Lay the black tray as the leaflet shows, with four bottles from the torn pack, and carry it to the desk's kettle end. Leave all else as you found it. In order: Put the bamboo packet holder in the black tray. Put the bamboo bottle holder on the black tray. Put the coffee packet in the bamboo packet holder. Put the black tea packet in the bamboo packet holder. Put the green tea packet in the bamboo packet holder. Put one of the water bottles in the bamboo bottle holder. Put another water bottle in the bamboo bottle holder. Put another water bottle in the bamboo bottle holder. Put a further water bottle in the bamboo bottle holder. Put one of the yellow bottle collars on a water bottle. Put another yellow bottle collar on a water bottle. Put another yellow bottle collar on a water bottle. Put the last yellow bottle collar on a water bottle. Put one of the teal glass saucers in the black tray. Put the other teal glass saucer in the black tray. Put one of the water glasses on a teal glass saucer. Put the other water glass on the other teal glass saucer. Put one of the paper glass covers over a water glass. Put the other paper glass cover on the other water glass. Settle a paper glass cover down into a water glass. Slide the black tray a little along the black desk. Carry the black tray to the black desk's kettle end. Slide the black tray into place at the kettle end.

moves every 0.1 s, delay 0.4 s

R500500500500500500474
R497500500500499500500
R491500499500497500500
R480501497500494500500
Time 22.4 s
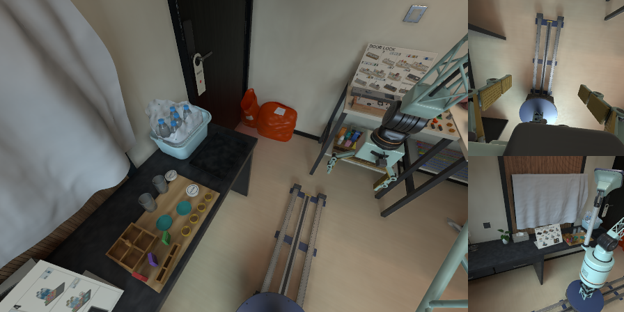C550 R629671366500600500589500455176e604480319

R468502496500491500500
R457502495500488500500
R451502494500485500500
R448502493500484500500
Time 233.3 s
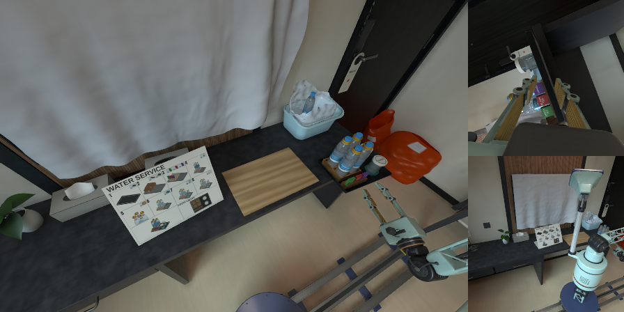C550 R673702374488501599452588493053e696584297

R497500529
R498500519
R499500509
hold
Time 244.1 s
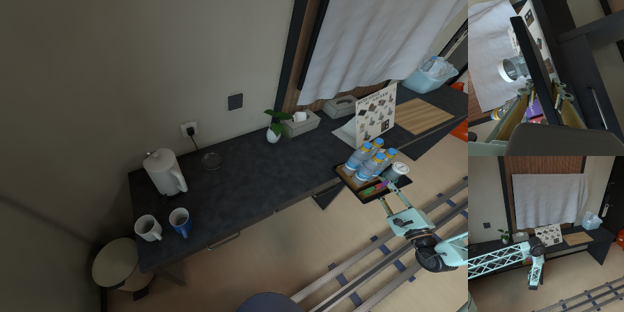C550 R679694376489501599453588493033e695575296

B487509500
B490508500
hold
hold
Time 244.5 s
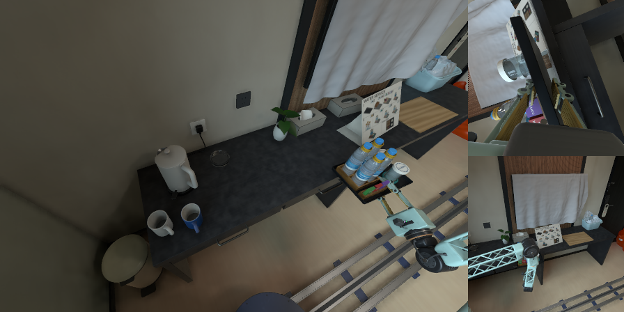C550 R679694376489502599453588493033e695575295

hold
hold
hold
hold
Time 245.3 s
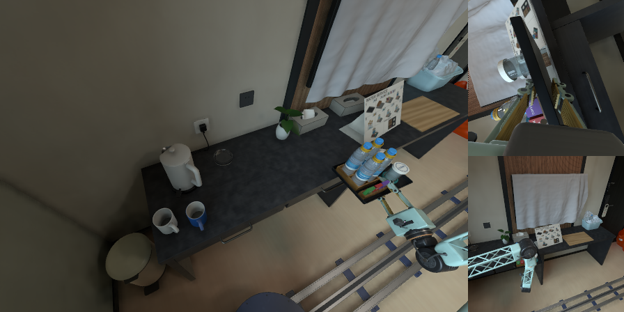C550 R679694376488502599453588493033e695575295

R473496491
R466498491504499506500
R459498491504498506500
R454498491504497506500
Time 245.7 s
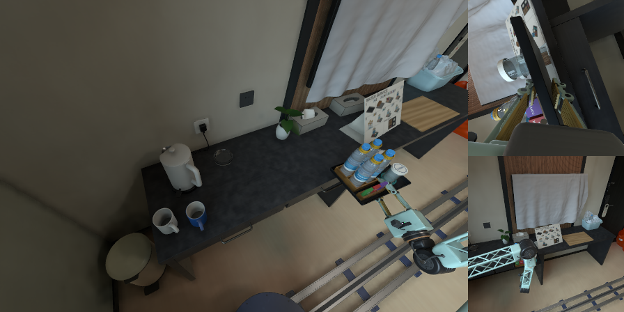C550 R674694374489501599453588494033e695576296

R451499492
R451499492505497506500
R451499492
R451499491505496507500
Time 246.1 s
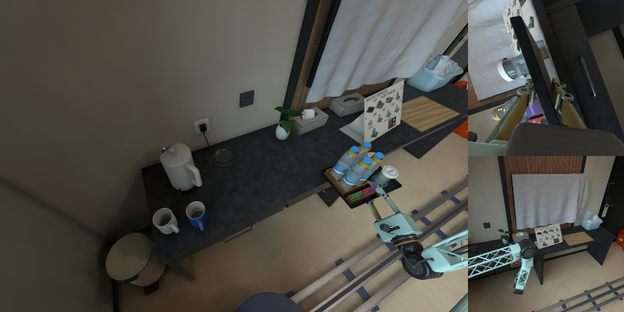C550 R658695370488501599454588493033e693579300

R451499491
R451499491504496507500
R450500491
R451499491504497506500
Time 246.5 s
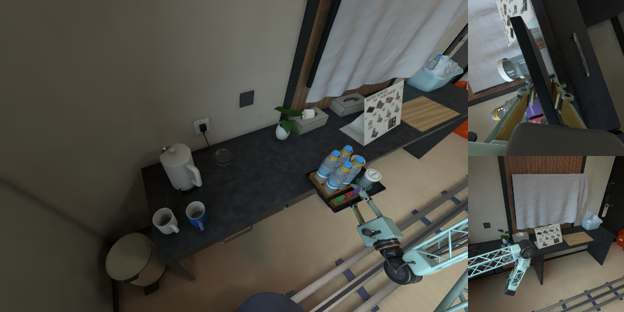C550 R638696366486501599454589493033e690587308

R453499492504497507500
R456499492505496507500
R462499493
R469500494504497507500
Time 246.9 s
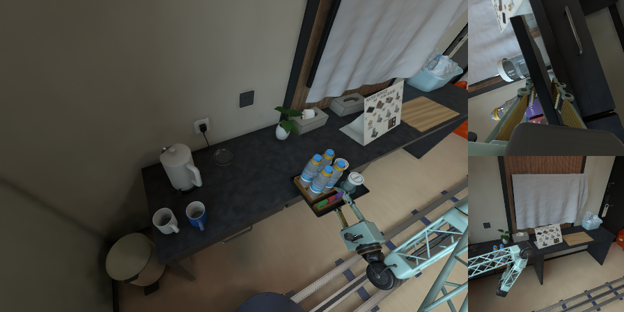C550 R617697362484502599455589491033e684598317

R477501496
R482502497
R486503498503499506500
R487504498
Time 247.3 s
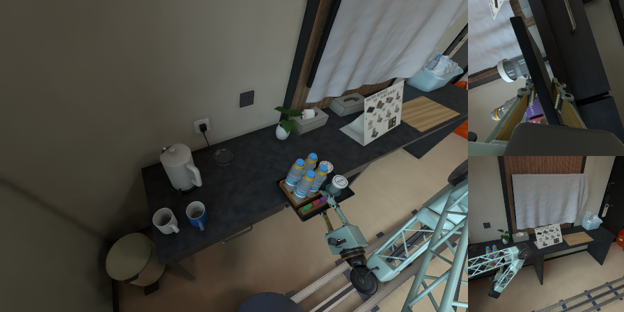C550 R601699359482501598454589491033e676609326

R490504498
R493501499503499507500
hold
R498497500
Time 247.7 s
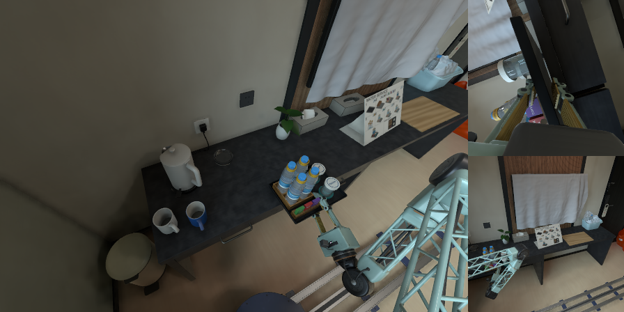C550 R595702357481502598455589490033e672616330

hold
hold
R500496500504500506500
hold
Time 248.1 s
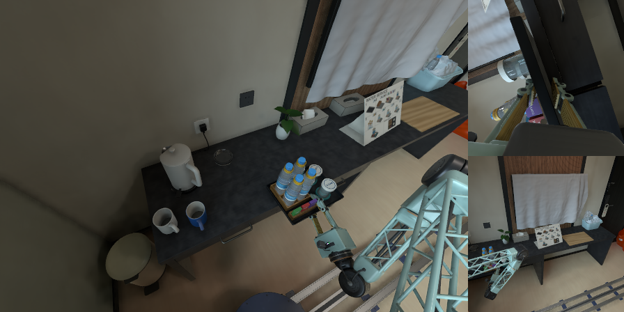C550 R593703357480501598454588489033e670618331

hold
hold
R500499500499500499517
hold
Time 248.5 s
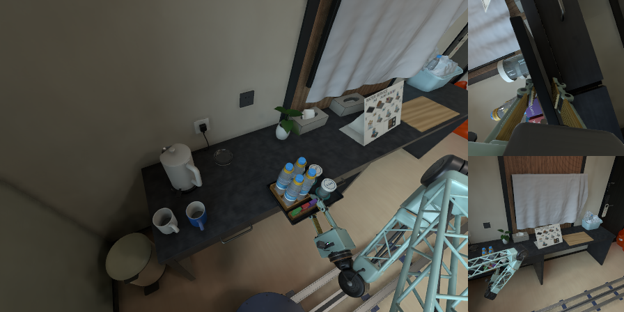C550 R593703357480500598453588490033e670619331

hold
hold
R500501497
R501501491500500501500
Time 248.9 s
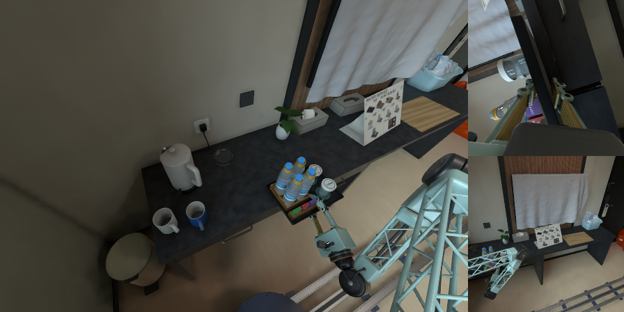C550 R593703358480503598456589488045e671616332

R503501483
R506500473
R507499466
R508499462500499500500
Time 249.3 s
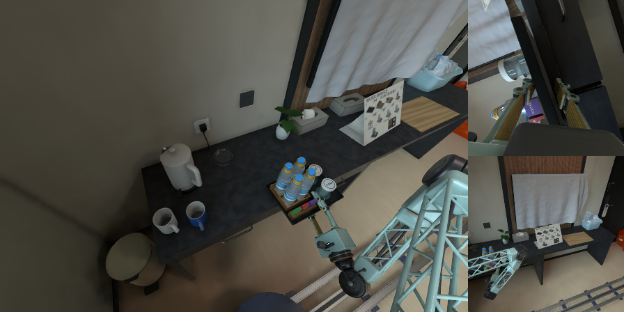C550 R593703356480502598454588489053e672619330

R507500462
R507499462
R508498467499497499477
R510496478495495497500
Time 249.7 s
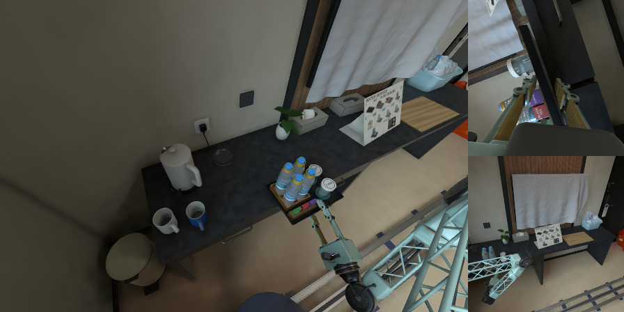C550 R596703343482502598454588489053e687625310

R510494490491492496500
R510492500488491495500
R510491505487491495500
R509491508487491494500
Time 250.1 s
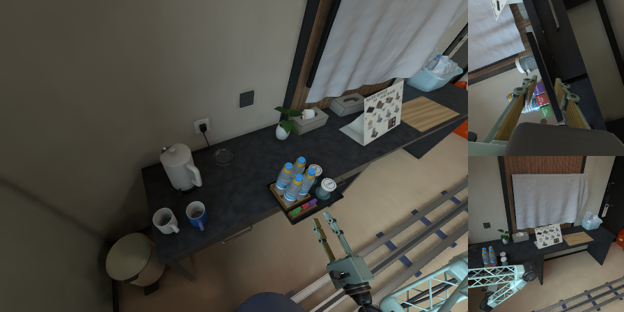C550 R599702330481505598456589487041e701625282

R510492508487492494500
R510492508487492494500
R509492508488492494500
R509491508488493494500
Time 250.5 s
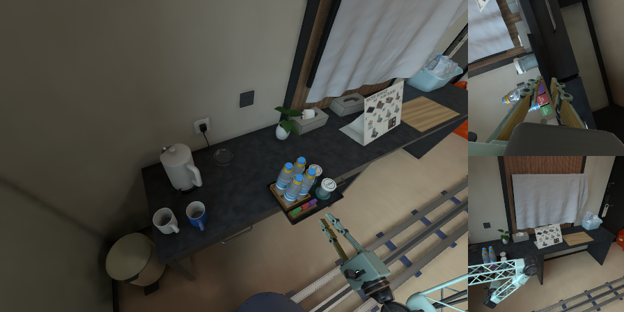C550 R603699331471522593464588468030e703594283

R510492509487493494500
R510492509486493494500
R509493509486492494500
R510493510486492493500
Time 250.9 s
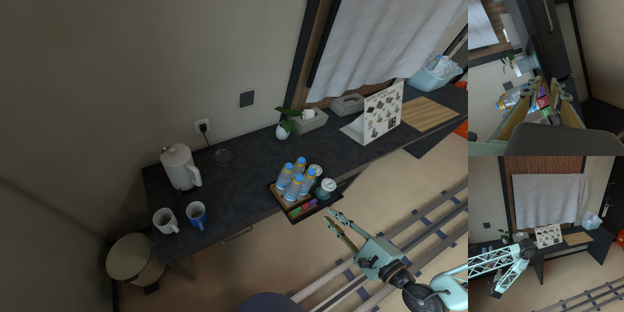C550 R607696334463540584476583450030e695562291

R511493511485491492500
R511494512484491492500
R511496512483491492500
R511497513483491492500
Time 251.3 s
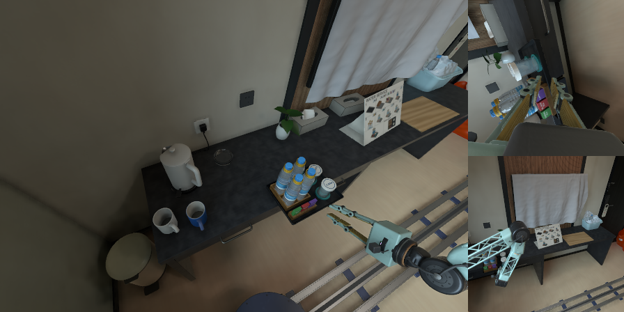C550 R612693338459557571489574434030e679533298

R510498513483491491500
R510499513484491491500
R510499513485491492500
R510499512486492493500
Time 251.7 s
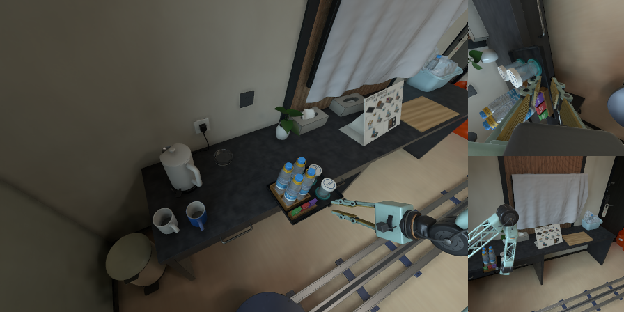C550 R616691343457575550506558418030e659509305

R508499511488493493500
R507499509489494494500
R507500508489494494500
R507500509489494494500
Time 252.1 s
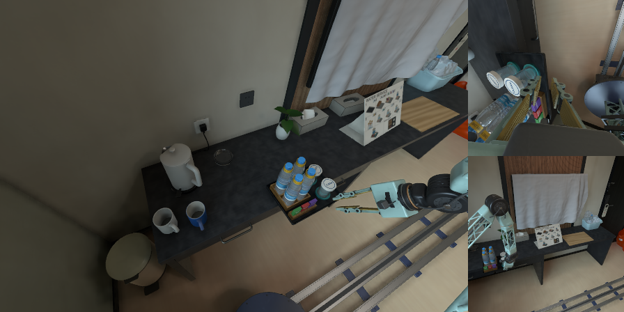C550 R621690348460588527522538410030e642499312

R507499509489494494500
R507499509488493494500
R508500510487493494500
R507500508489494495500
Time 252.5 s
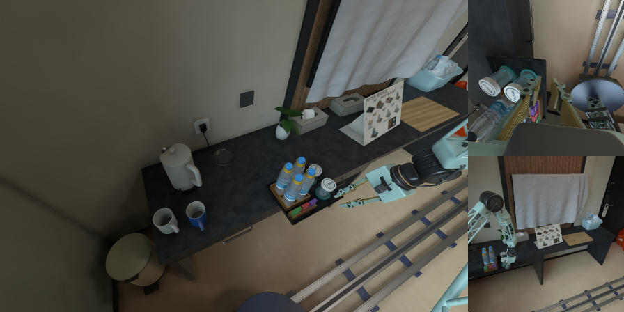C550 R624689352466594510533522408030e633497319

R505500504493496496500
R502501501497498497500
hold
hold
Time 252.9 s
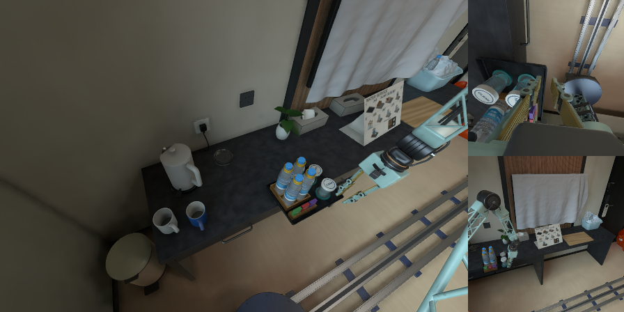C550 R627689356473596491542504409030e625499326

R500500499500500500500
R500500500
R499502500
R498505500
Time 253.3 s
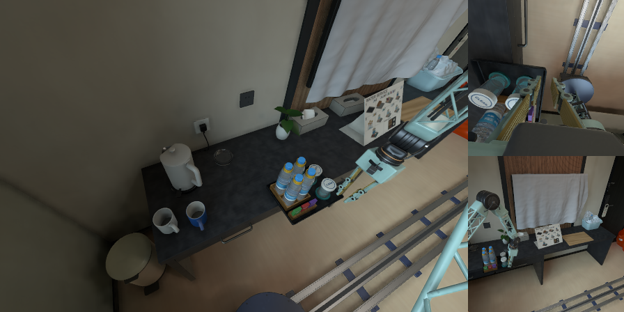C550 R628689357475596488544500410030e623499328

R497511499
R496515499
R496514499
R497510499500500500500
R499505499
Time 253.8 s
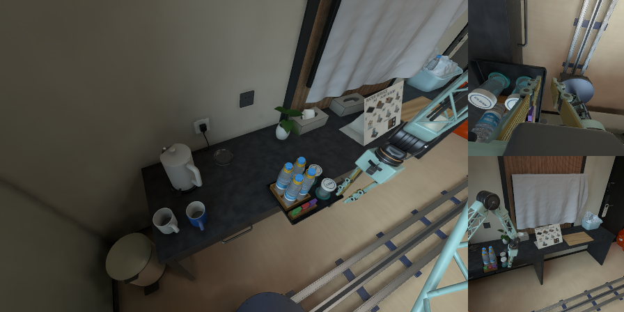C550 R627691357475596488544500410030e624501329

hold
hold
R500499500500500500470
hold
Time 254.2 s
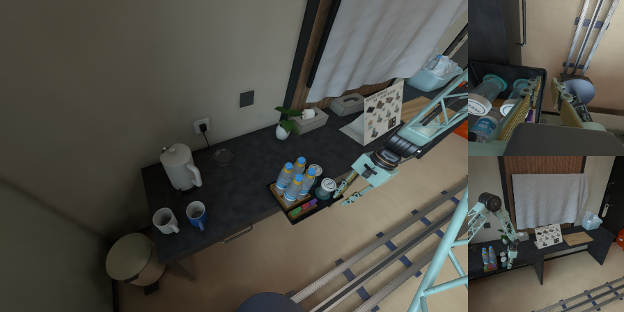C550 R626696356475596488544500410030e624504332

R500500500
hold
hold
hold
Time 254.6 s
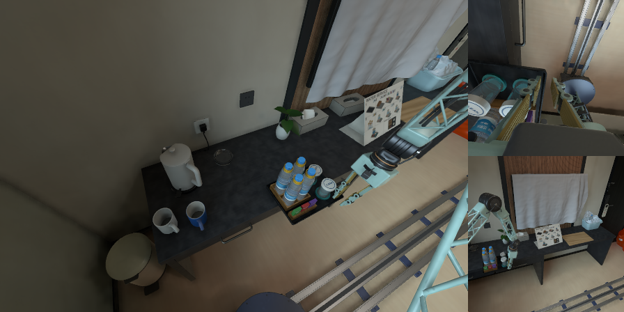C550 R626696356475596488544500410021e624504331

hold
hold
hold
hold
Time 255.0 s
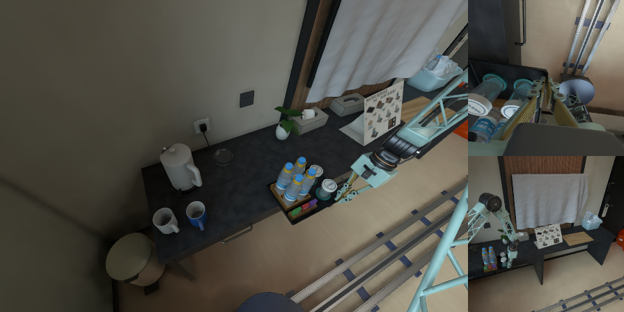C550 R626696356475596488545501411004e625504331

R498500501
R494500501
R486500502
R479500502
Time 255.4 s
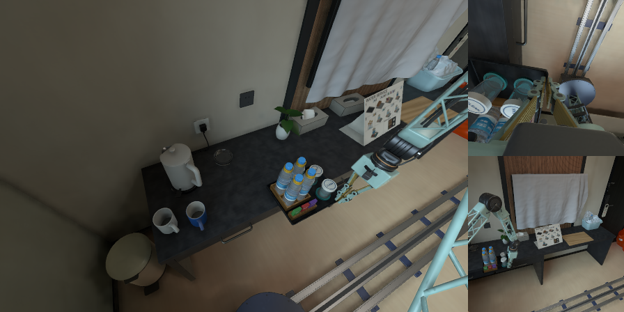C550 R626696356474596489546502411004e625504331

R471500503
R466500503498500499500
R461500504
R459500503
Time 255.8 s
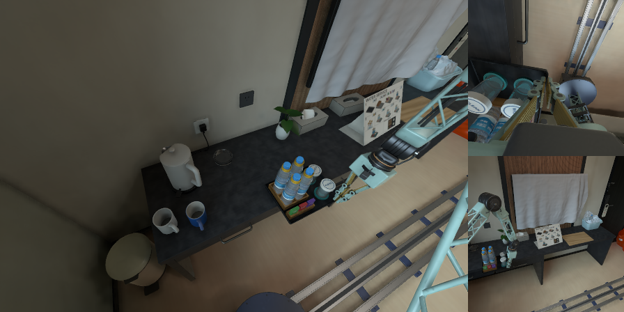C550 R622696357475596490544502410004e622503332

R457500504498498500500
R457500503498497500500
R457500503
R457500503
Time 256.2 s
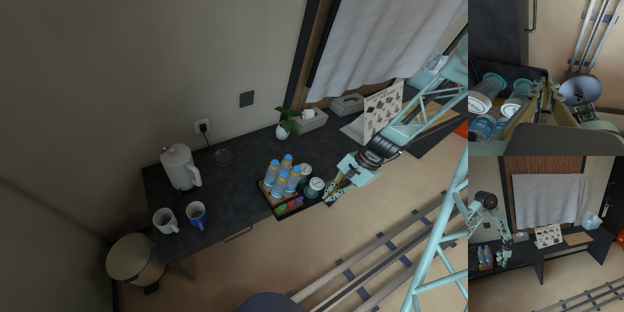C550 R607696358475596490543502410004e612502336

R458500504497497500500
R458500504
R457500503
R458500503
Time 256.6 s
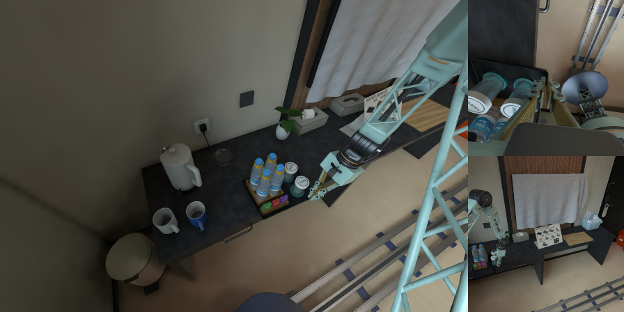C550 R590696360476596490544502410004e600500341

R460500503
R463500503
R469500502
R476500502497497501500
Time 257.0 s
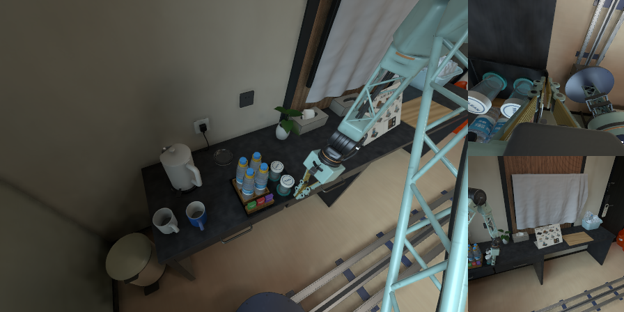C550 R573696361476597490544501410004e587499344

R483500501
R489500501
R494500500
hold
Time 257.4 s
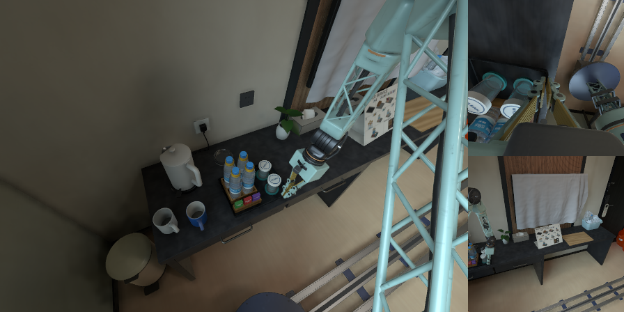C550 R561696363476597489545501410004e576499347

hold
hold
R500500500500500500500
hold
